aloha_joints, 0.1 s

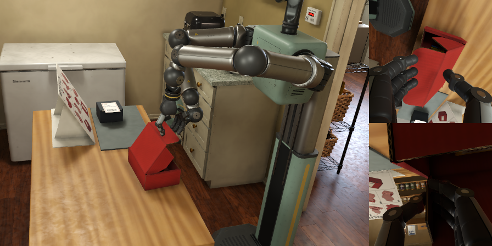R joints 89 17 -136 109 -30 -78 75, 598 -93 975, 90 0 -44, 1 100 3, 0, tips 0 -9 144, 23 5 146, 0 6 146, -23 6 146. L joints 107 21 -110 91 -71 18 -1, 557 73 1099, -2 -9 -100, 95 31 -5, 42, tips 0 31 145, 23 -29 147, 0 -29 147, -23 -29 146. Torso joints 861. Base. Camera 991 1367 1821, -32 -83 -45, -95 32 9
[1.868, 0.362, -1.917, 1.588, -1.242, 0.322, -0.017, 0.33, 0.000, 0.031, 0.145, 0.023, -0.029, 0.147, 0.000, -0.029, 0.147, -0.023, -0.029, 0.146, 1.559, 0.297, -2.377, 1.904, -0.518, -1.360, 1.312, 0.00, 0.000, -0.009, 0.144, 0.023, 0.005, 0.146, 0.000, 0.006, 0.146, -0.023, 0.006, 0.146, 0.861, 0.000, 0.000, 0.000]

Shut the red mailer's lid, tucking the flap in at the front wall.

[1.874, 0.108, -2.034, 1.290, -1.258, 0.515, -0.295, 0.34, 0.000, 0.030, 0.145, 0.023, -0.028, 0.146, 0.000, -0.029, 0.147, -0.023, -0.029, 0.146, 1.556, 0.296, -2.375, 1.897, -0.521, -1.355, 1.309, 0.00, 0.000, 0.014, 0.130, 0.023, -0.009, 0.139, 0.000, -0.006, 0.140, -0.023, -0.006, 0.141, 0.861, 0.000, 0.000, 0.000]
